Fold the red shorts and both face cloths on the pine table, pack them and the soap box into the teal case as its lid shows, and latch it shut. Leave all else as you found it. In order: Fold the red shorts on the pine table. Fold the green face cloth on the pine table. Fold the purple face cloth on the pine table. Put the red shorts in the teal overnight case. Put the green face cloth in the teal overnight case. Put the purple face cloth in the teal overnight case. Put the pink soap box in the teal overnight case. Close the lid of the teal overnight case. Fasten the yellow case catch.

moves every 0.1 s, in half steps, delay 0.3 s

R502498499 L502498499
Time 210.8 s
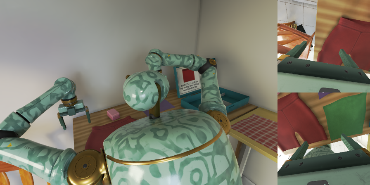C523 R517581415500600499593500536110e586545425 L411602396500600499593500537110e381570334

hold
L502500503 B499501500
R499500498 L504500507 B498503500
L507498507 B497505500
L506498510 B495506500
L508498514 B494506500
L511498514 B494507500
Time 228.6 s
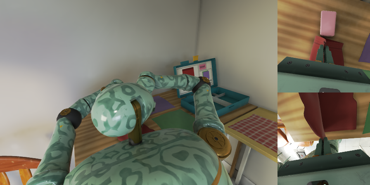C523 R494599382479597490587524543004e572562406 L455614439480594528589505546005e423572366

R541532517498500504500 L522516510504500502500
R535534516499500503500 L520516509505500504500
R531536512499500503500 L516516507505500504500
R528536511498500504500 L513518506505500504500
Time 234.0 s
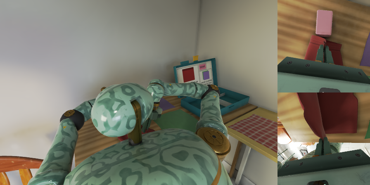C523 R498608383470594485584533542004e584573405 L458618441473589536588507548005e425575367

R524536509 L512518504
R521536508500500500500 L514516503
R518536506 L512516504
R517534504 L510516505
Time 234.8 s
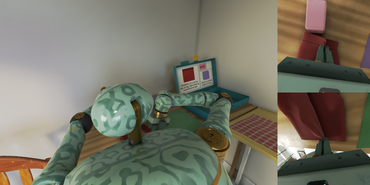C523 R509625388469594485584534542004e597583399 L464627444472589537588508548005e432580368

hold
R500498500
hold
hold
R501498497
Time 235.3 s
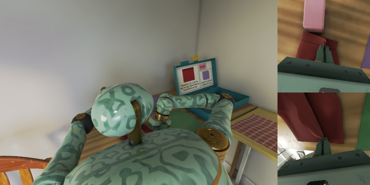C523 R510628389469594485584534542004e599584397 L465628444472589537588508548005e434581368

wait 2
R502498499500500500507 L502498499500500500510
R504498500500500500518 L503498501500500500517
R506498501 L506498501
R506500501500500500504 L506498501502500499504
R509500504502500496500 L511500503502502496500
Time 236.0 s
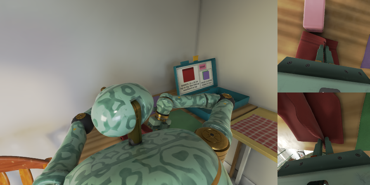C523 R510628389470594485584534542011e599584397 L465628444472589537588508548005e434581369

R515500505504500491504 L515500505506504494504
R517498508505500490500 L519498507509506492500
R517498508507500489504 L517498508508506490504
R519500507506500487500 L519500507506506491500
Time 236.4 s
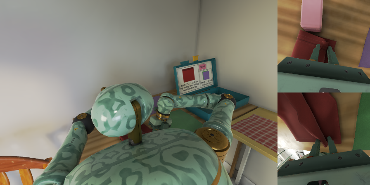C523 R512628390471595486585532542030e600584397 L467628445474589538588506547030e435581369

R519500507504500488500 L518500506507506493500
R518498510505500490500 L518496506507506493500
R519496512505500490504 L518494503506504494504
R522496512505500490500 L520494502506504494500
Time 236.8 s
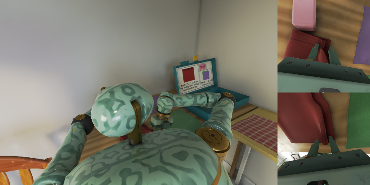C523 R516628391480597490587523543034e599582397 L471629447481588544590498543034e433582369

R522496512505500490500 L520496502504504495500
R521496511505500490500 L519496500504504495500
R519494512505500492504 L518492498504504495503
R513482513504500495500 L512480493502502496500
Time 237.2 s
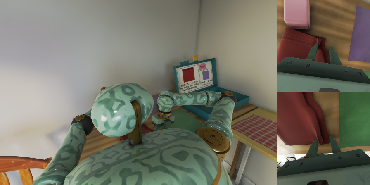C523 R520628394486599493589516544038e599581397 L475628448486587548591492540038e433583369

R506470513 L506470487
R501464513 L503464482
R501464513 L502462480500500500503
R501464513 L502464480
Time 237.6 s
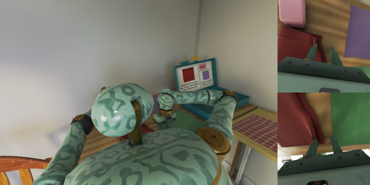C523 R524625397492600496589509544042e600579396 L478625447490586550592488538041e432583369

R500466512499500498503 L503466482
R500478507 L503480489
L501492497
hold
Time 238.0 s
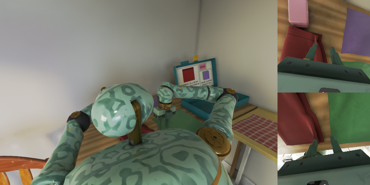C523 R524617400492600496589509544042e600576396 L479617443490586551592488538044e430578368

hold
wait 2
R499498498 L499498498
R496498498 L496498498 B500499500
R495498496 L493498497 B500498499
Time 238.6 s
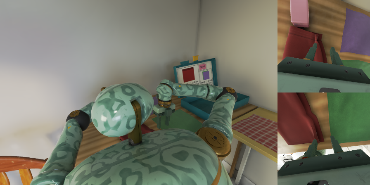C523 R524616401492600496589509544045e599575396 L479616443490586550592488538044e430576368

R492500495 L492500495 B500497498
R490500495 L490500492e486492497 B501496498
R487498494500498500500 L486498492500498500500 B501495498
R485498495 L481498493 B501494498
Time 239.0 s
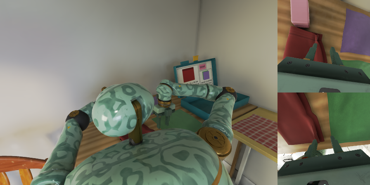C523 R524616401492600496589509544045e599575397 L479616443490586550592488538044e430576368

R484498493 L480498491 B501493497
R480500491501498502500 L478498490500498500500 B501492496
R478500490 L477498489 B501492496
R475498490500498500500 L473498486500498500500 B501491496
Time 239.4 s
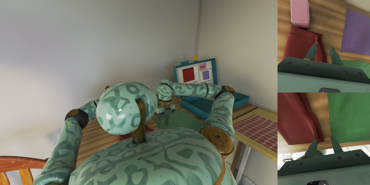C523 R524616401492600496589509544045e599574399 L479616442490586551592488538044e429575369

R472498489500498500500 L470500486500498500500 B502490495
R472500489500498500500 L468500487500498500500 B502489495
R469500488500498500500 L466498486500498500500 B501488495
R468498487500498500500 L463498483500498500500 B501487494
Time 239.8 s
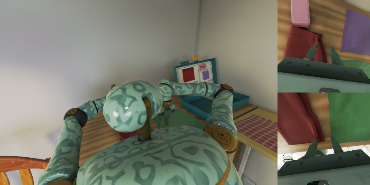C523 R523616401492600496589509544045e599573402 L478616442490586551592488538044e427575370

R467498485500498500500 L463498483500498500500 B502487494
R466500486500498500500 L462500484498496501500 B502486494
R461500486501496502500 L458498481 B502485494
R463498485e463490513 L460496480500498500500 B502485493
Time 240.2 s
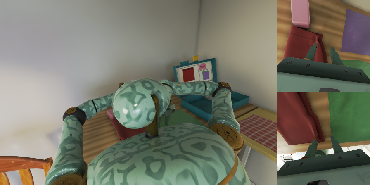C523 R524616401493600496589508544045e599572407 L478616442491585551592488537044e425575372

R462498484498498501500 L457498479500496500500 B502485493
R460498485498496501500 L455500481 B503484493
R457498484 L454500482500496500500 B503484493
R459500483500496500500 L452500480 B502484493
